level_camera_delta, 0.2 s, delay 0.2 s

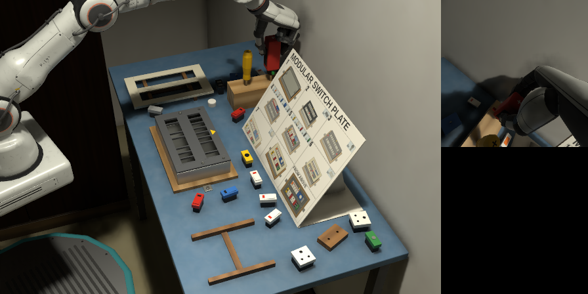R 160 966 1516, -2 100 2, 89 1 45, 38, tips 33 34 177, 32 96 178, 8 91 177, -15 61 79, -31 59 72. Base. Camera 1155, 0 67 74, 100 1 0

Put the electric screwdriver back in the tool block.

R500497500500500500522t492489500i501513500m500518500r500498505l500498505
